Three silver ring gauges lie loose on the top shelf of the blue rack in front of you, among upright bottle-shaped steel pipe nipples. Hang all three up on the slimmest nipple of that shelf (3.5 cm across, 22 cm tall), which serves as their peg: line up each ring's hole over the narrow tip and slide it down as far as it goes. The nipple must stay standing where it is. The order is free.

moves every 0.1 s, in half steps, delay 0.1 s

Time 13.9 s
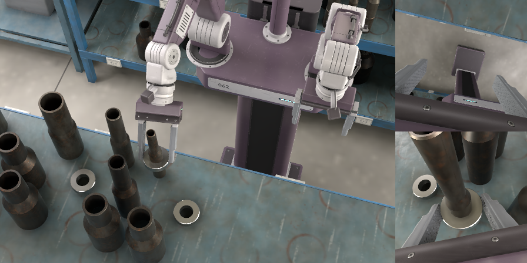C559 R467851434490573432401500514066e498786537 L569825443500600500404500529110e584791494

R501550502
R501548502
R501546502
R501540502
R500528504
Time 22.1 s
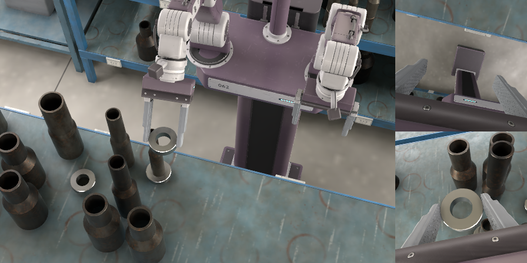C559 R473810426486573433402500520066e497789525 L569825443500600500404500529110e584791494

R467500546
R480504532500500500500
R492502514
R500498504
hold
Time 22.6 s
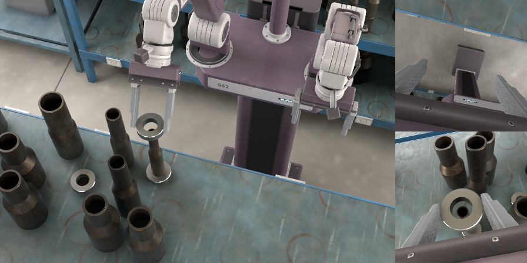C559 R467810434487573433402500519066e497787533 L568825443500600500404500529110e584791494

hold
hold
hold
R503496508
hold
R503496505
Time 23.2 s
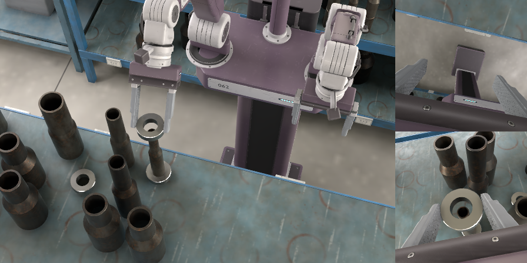C559 R467810434487573433402500520066e497787533 L568825443500600500404500529110e584791494

hold
hold
R501510502
R501526502
R501540502
R502544503
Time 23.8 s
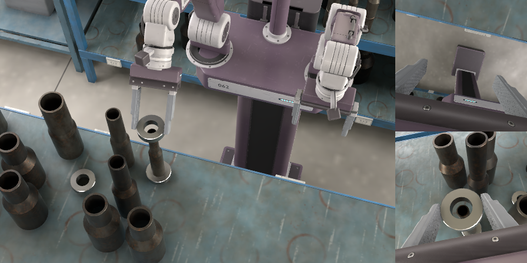C559 R467813433487573433402500519066e498786534 L569825442500600500404500529110e584791494

R503552505
R501558506
R501560506
R500556504
R502548503
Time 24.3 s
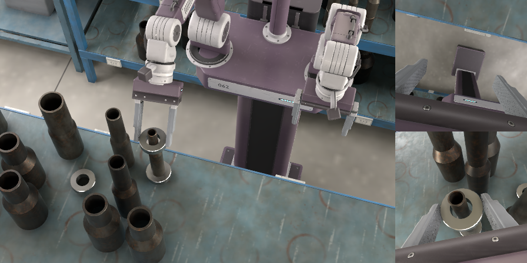C559 R467828433487573433402500519066e499786538 L569825443500600500404500529110e584791494

R502540503
R502534503
R501532506
R501536506
R501540506
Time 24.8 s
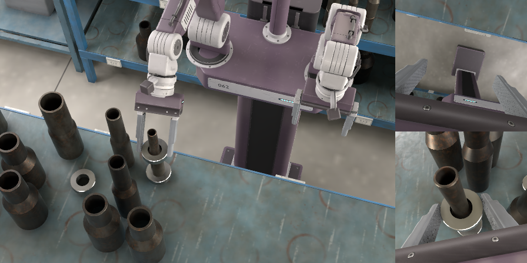C559 R467841433487573433402500519066e499786538 L569825442500600500404500529110e584791494

R501546506
R501548506
R500550504
R501550506
R501548506
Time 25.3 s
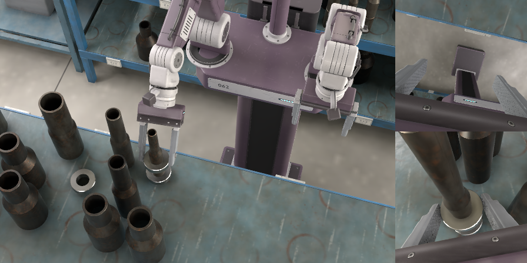C559 R467854433487573433402500519066e498786536 L569825442500600500404500529110e584791494

R501544506
R500534504
R500524504
hold
hold
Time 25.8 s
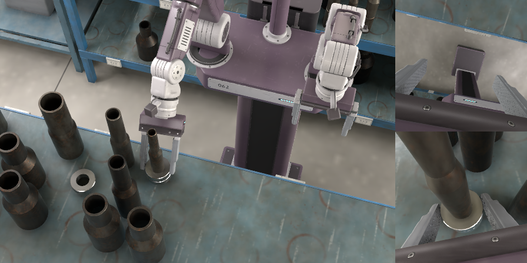C559 R467864433487573433402500519066e497787533 L569825443500600500404500529110e584791494

R500500504
hold
R500498504
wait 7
R500496504500500500519
R500498504
hold
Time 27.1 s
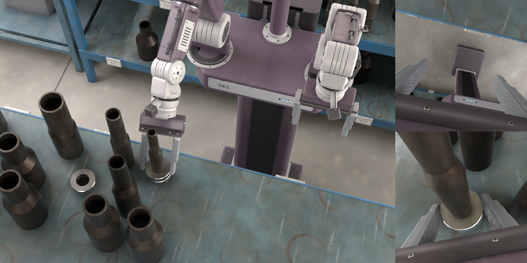C559 R467864433486573433402500519066e497787533 L569825442500600500404500529110e584791494

hold
hold
R504494514
R507486531
R506478551500502500500
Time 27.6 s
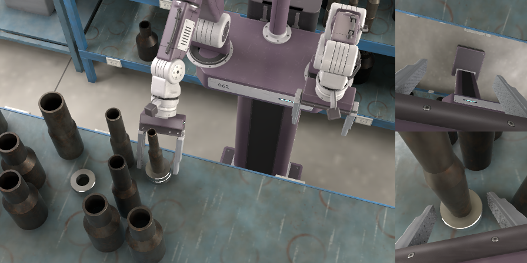C559 R467864434486573433402500519085e497787534 L569825443500600500404500529110e584791494

R502472567500504500500
R491470572500506500500
R475472570502506499500
R454474566502508499500
R433476563503510501500
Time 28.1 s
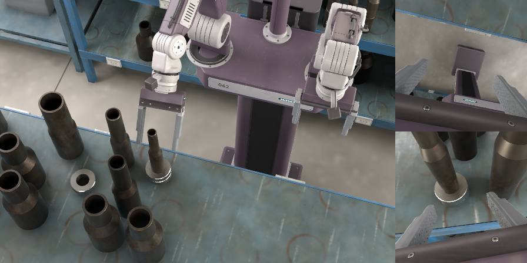C559 R466857450484573433403500523085e503785549 L569825443500600500404500529110e584791494

R417478556503512501500
R407480551503512501500
R406484549503512501500
R408484545503512501500
R419484541503510501500
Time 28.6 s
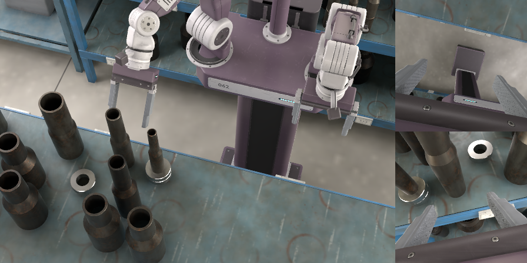C559 R445851465479573435405500531085e505785550 L569825443500600500404500529110e584791494

R434486534503508501500
R457492522
R480496510501504502500
hold
hold
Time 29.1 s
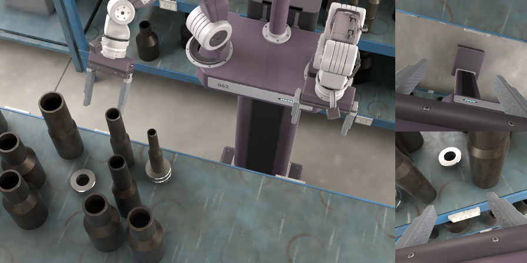C559 R430849472476574438407500537085e500785547 L568825443500600500404500529110e584791494

hold
hold
hold
R500500500
hold
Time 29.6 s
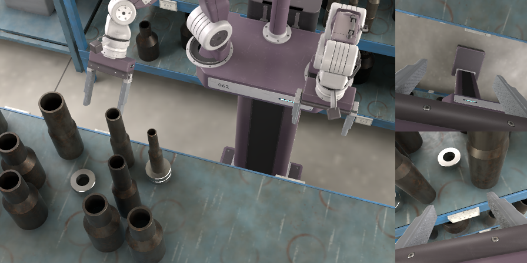C559 R430848471475574438407500537085e500785547 L569825443500600500404500529110e584791494

hold
R502498499500500500460
R501500494506494501460
R498504489512484504460
R496506482517476508460
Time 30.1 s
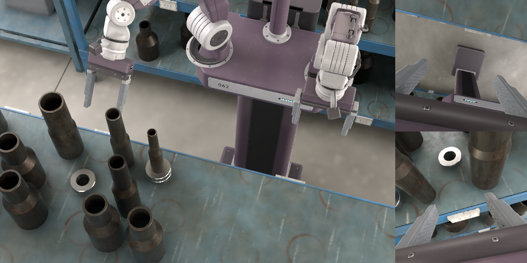C559 R430849470476576439406498534064e499785546 L569825443500600500404500529110e584791494

R495508477519472512460
R494508475518472514460
R495508477518472517476
R496506479516470518500
R499506479516470518500
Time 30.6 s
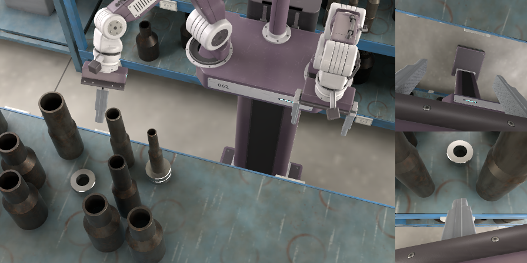C559 R428851463481584448402480504000e490787538 L568825443500600500404500529110e584791494

R499506479513470520500
R496506479511470521500
R495506477509470522500
R497506476508472524500
R497506476506470525500
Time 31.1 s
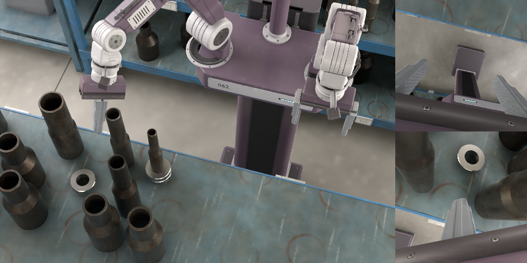C559 R427854457478585452411463475000e487788534 L568825443500600500404500529110e584791494

R497504476503470524500
R495506473500470523500
R494508471499470524500
R489510467498472523500
R486510462497474521500
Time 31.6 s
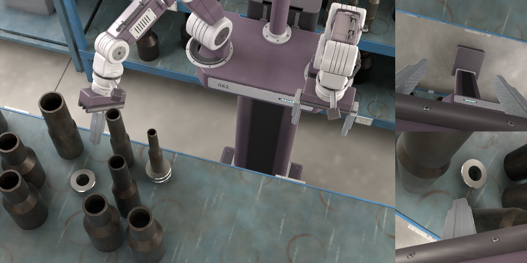C559 R425856450474581447429447453000e486789531 L569825443500600500404500529110e584791494

R481512455496478517500
R479514452494482513500
R480514456
R483512461495496503500
R485510465
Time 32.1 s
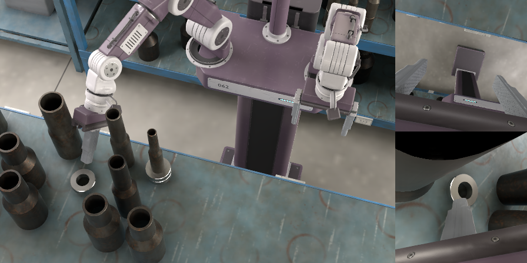C559 R420860437474577441444439445000e480793524 L568825443500600500404500529110e584791494

R485510469496500500500
R493504481
R500500496
hold
hold
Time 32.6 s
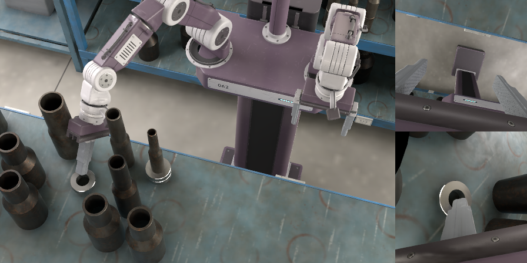C559 R417862432474575440444437446000e476797519 L568825443500600500404500529110e584791494

hold
hold
R497506488
R492514476
R496522482
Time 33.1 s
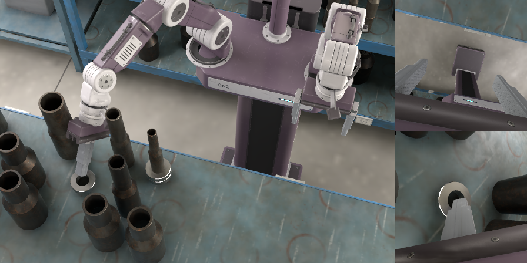C559 R416863430474575439444437446000e476797518 L569825443500600500404500529110e584791494

R500524496
R507516512
R514502527
R518502536
R518498536
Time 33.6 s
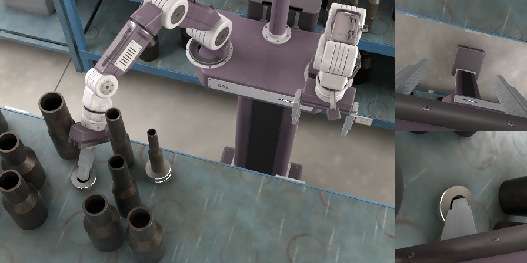C559 R417867431474575439444437446000e475798518 L569825443500600500404500529110e584791494

R518500533
R517500532
R518500533
R520500537
R522500543
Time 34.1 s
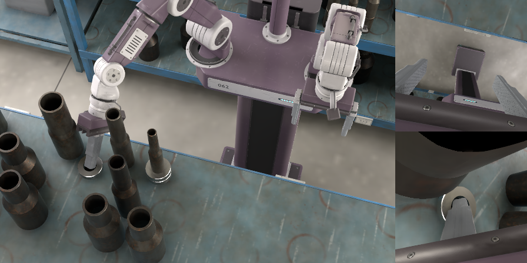C559 R422867440474575439444437446000e481792525 L568825442500600500404500529110e584791494

R520500547
R513500548
R507500550
R502500548
R499500548
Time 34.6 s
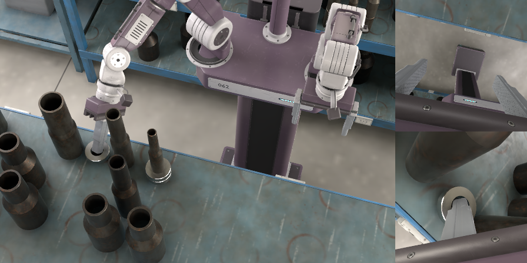C559 R425867451474575439444437446000e485789531 L569825443500600500404500529110e584791494

R498500542
R498498532
R500482519502502499500
R501470513502506496500
R503470508501516490500
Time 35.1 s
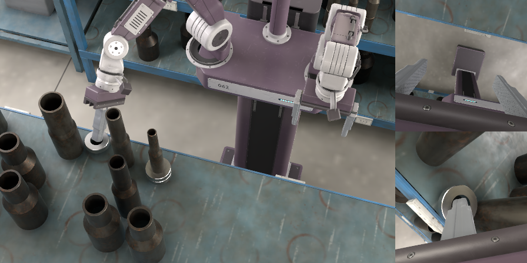C559 R424864459474576440442438447000e488787537 L568825442500600500404500529110e584791494

R505482504500526486500
R508494502501530483500
R508498502499532484500
R507498500498532482500
R507496503498532482500
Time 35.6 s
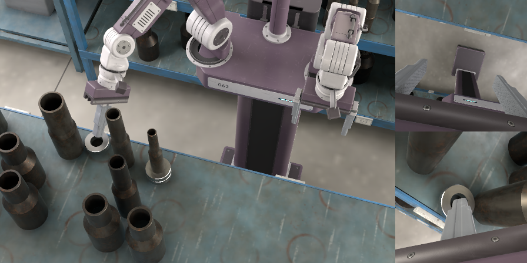C559 R426862460471579447424447463000e490787537 L568825443500600500404500529110e584791494

R508494505496532482500
R509494506494532483500
R508494505492532484500
R508494505490532485500
R508496505490532485500
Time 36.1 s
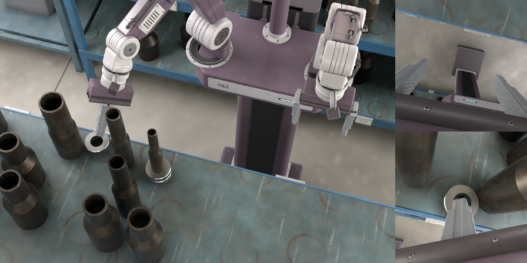C559 R427861460469582452409459490000e491787537 L568825443500600500404500529110e584791494

R508496505490532485500
R508496505489532486500
R509496506487532487500
R509496506485530488500
R509496506484530489500
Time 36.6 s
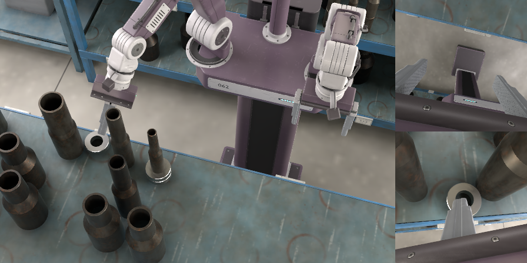C559 R429860461465581453406472522000e493786538 L568825443500600500404500529110e584791494

R509496506483532492500
R509496506483532492500
R507498507481530493500
R507498507482530494500
R507498507482532497500
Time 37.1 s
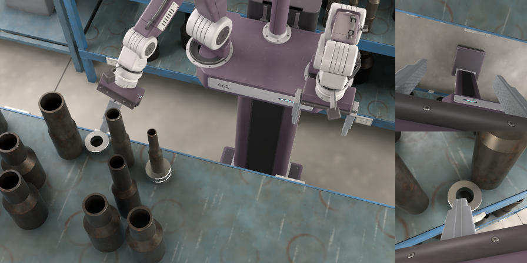C559 R430860463457576451415485551000e497785542 L569825443500600500404500529110e584791494

R506496506480530498500
R507498507478528499500
R507500507479526501500
R506500506482522502500
R503500505486516504500
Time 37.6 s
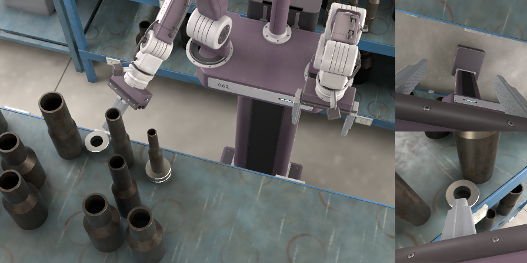C559 R432860464445568451431497573000e500785545 L569825443500600500404500529110e584791494

R500500504492510503500
R501498502496504500500
R501498502
hold
R499498503500500500540
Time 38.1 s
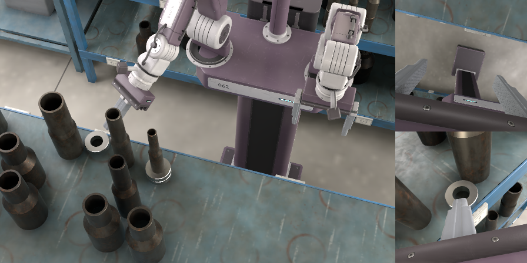C559 R432860464441564451436500577000e501785545 L569825443500600500404500529110e584791494

R501498502500500500540
R501498502500500500540
R501500502500500500540
R501498502500500500540
hold
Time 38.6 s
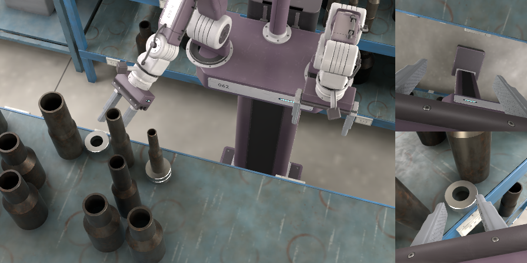C559 R432860464441564451436500577065e501785545 L569825443500600500404500529110e584791494

R501498502
hold
R498500501
R490510499505502497500
R479520497509502492500
R473528486510502489500
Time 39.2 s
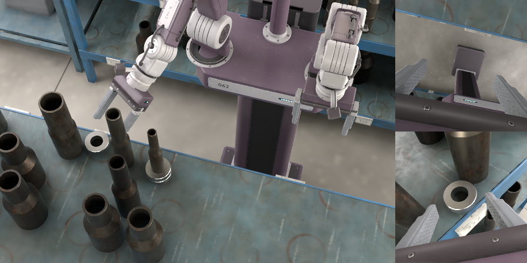C559 R431862464442566453436499577079e500785544 L569825443500600500404500529110e584791494

R472528477507502493500
R479518478503498498500
R487504482497492502500
R492504486494492501500
R493512493
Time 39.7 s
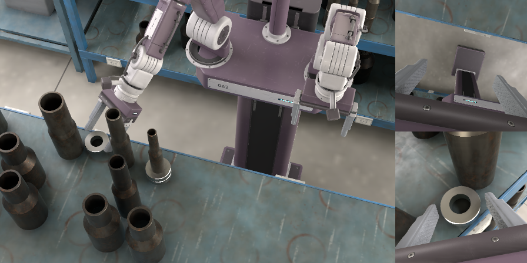C559 R425867458446570453434500575079e494787536 L568825442500600500404500529110e584791494

R495510496
hold
hold
R501498502500500500460
R501498502500500500460
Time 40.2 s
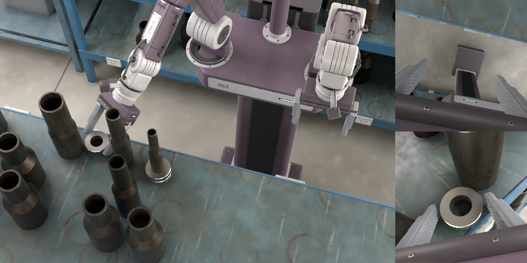C559 R424869457446570452434500575079e492787533 L569825443500600500404500529110e584791494

R501498502500500500460
R501498502500500500490
R501496502498500501490
R502484503499500503490
R507468507
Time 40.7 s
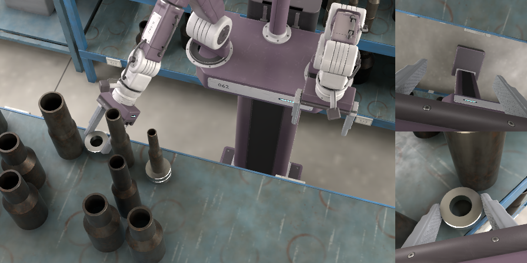C559 R424869457446569452434500575066e492787533 L568825443500600500404500529110e584791494

R520454513500500500500
R536444520501498497500
R545436526502496499500
R549432526
R547432523500496500500
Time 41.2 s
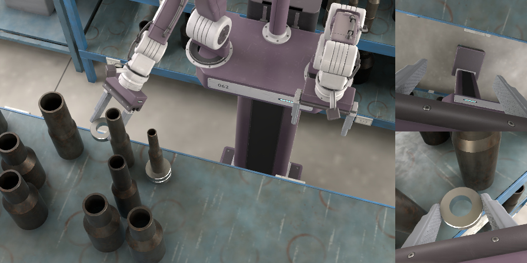C559 R432854462447570452433499574066e501785546 L568825443500600500404500529110e584791494

R544432515501494497500
R545432505501492497500
R550432497500492500500
R552428489500494500500
R555422482500494500500
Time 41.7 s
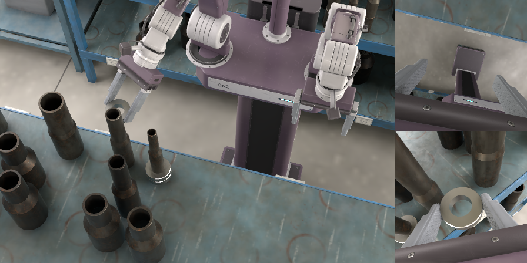C559 R443838464450571450429500570066e506785554 L568825443500600500404500529110e584791494

R557422474499492498500
R553426467498492501500
R547432461498492501500
R542438455497492502500
R537442446497490502500
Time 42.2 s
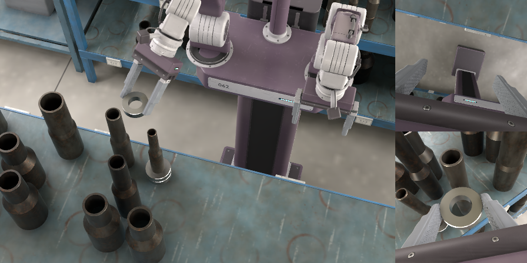C559 R457819456454571447424500565066e504785553 L569825443500600500404500529110e584791494

R533448439498490501500
R531464436497492499500
R527480434496492500500
R523494443497494502500
R517502456498494501500
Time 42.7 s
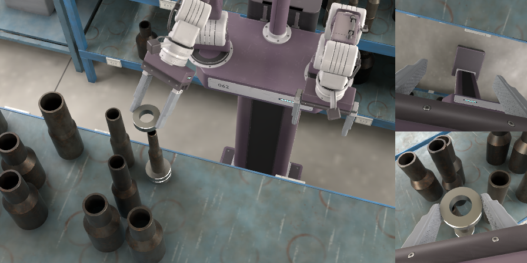C559 R465810439458570443420500560066e502786538 L569825443500600500404500529110e584791494

R510502478
hold
R501496506
hold
hold
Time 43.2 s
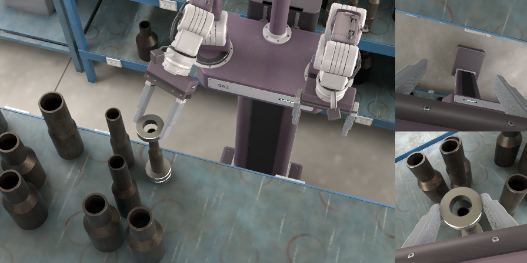C559 R467811434459570441418500558066e501787533 L569825443500600500404500529110e584791494

hold
R502510499
R502524499
R502534503
R503538505
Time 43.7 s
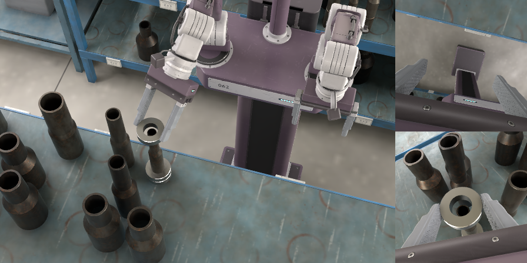C559 R467815433458570442419500558066e501786533 L569825442500600500404500529110e584791494

R501544506
R501552506
R500556504
R502556503
R502550503
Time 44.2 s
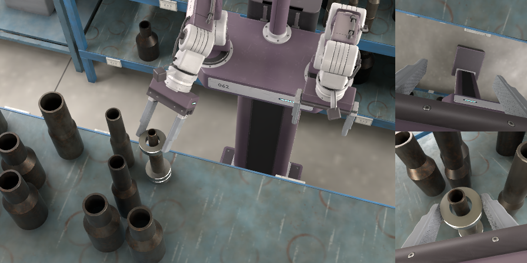C559 R467830433458569441419500558066e502786537 L569825443500600500404500529110e584791494

R502542503
R502534503
R501530506
R501532506
R500534504
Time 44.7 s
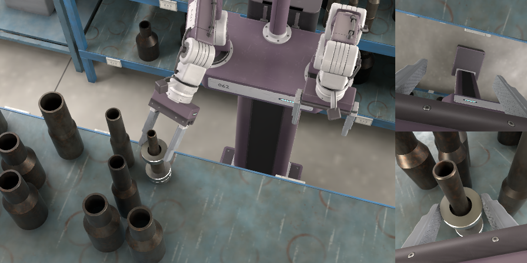C559 R467840434458570441419500558066e502786537 L569825443500600500404500529110e584791494

R501538502
R501542502
R501546502
R501546502
R501544502
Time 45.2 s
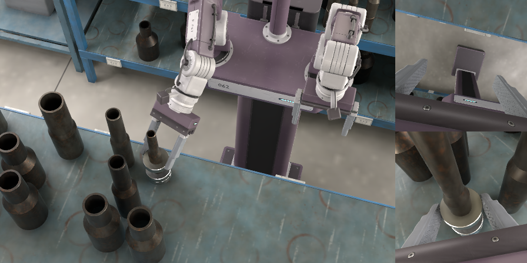C559 R467852433458570441419500558066e502786535 L569825443500600500404500529110e584791494

R502540503
R502530503
R501520502
R501510502
hold
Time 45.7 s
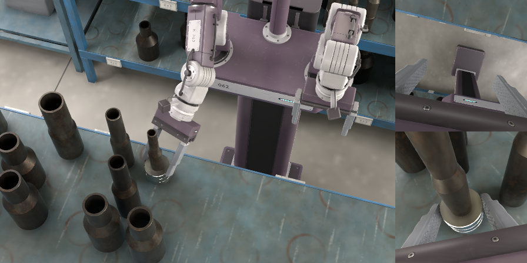C559 R467860434458570441418500558066e501787532 L569825443500600500404500529110e584791494

hold
R501498502500500500500
hold
hold
hold
hold
